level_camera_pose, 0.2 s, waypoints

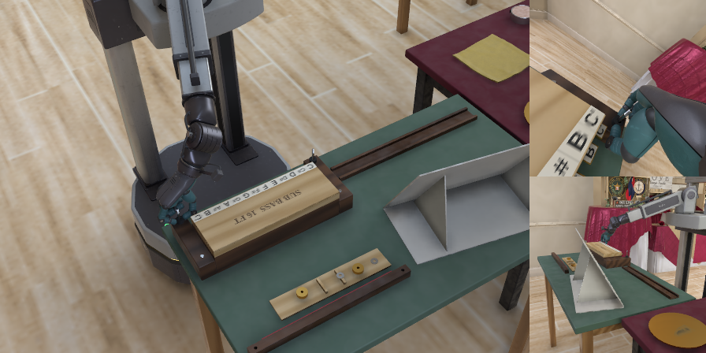R -298 1286 1127, 5 99 -13, -87 -2 -49, 1, tips 18 32 104, 18 63 105, 7 34 76, -8 29 69, -17 31 62. Base. Camera 1334, -5 71 70, 100 7 0
R425821532505599487413498451001t500500500i500500500m500500500r500500500l500500500 B500500500

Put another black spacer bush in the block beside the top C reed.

R425821532505599487413498451002t500499500i500501500r500500499l500500501
